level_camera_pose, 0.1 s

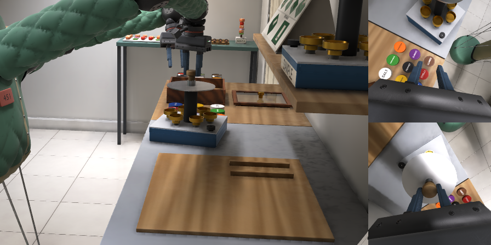R 36 327 1771, 0 100 1, -87 -1 49, 34. L -18 349 2046, 9 88 -47, -98 -1 -19, 37. Base. Camera 547, 1 27 96, 100 -3 0
R509582693500600501413499549034 L495587761509588453402499481037 B500500500

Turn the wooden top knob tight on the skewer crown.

R509582692499600500444499583023
